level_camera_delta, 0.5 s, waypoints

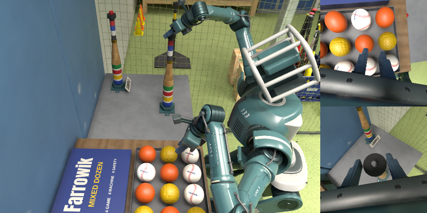R 62 560 1160, -53 71 46, 66 0 75, 54. L 91 736 616, -40 91 14, 34 0 94, 24. Base. Camera 1030, 2 66 75, 100 -2 0

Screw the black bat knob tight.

R506500494500501500506 L500500500 B500500500
